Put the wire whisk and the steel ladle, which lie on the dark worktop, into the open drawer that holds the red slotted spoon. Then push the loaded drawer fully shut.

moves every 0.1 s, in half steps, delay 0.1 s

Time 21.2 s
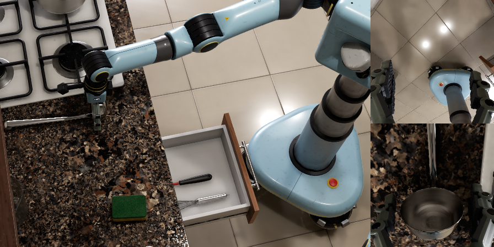C563 R462912464491599492480506598101e539861503 L647928349500600501414500551104e685896413

R500498502500500500460
R500500500500500500460
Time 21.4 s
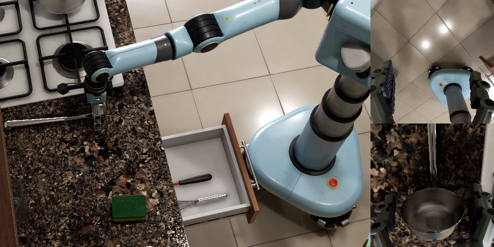C563 R462912464491599492480506598101e539861503 L647928349500600501414500551104e685896413

R500498500500500500460
R502498500500500500460
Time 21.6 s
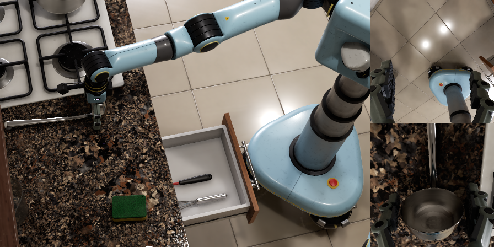C563 R462912464491599492480506598088e539861502 L647928349500600501414500551104e685896413

R502498500500500500490
R500498502500500500490
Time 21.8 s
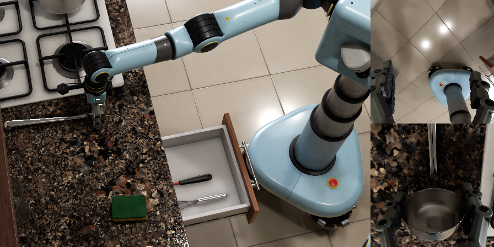C563 R462912464491599492480506598080e539861502 L647928349500600501414500551104e685896413

R502494500500500500490
R506480500
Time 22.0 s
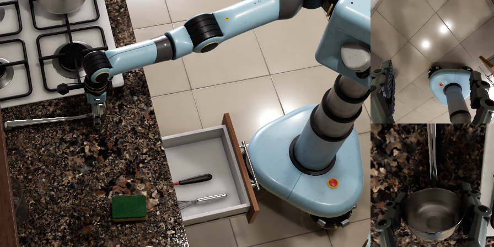C563 R462912464491599492480506598079e539861502 L647928349500600501414500551104e685896413

R514468501498498502500
R534468497496492504500
